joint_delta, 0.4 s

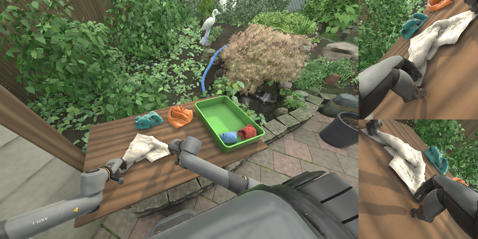R joints -4 32 -39 117 7 -60 26, 448 -114 19, -3 0 -100, 92 38 -3, 30, tips 17 23 123, 26 70 125, 6 70 125, -15 70 121. L joints 40 73 -92 121 1 -43 89, 443 184 19, -3 1 -100, -97 24 3, 30, tips 17 -23 124, 26 -70 124, 6 -70 125, -15 -70 121. Torso joints 706. Base. Camera 124 -27 680, 64 -23 -73, -33 -94 0

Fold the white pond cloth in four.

R484534528509537517481501t500500500i500499499m500500500r500499500 L490518504494493524501501t500500500i500500500m500500500r500500500 B500500500
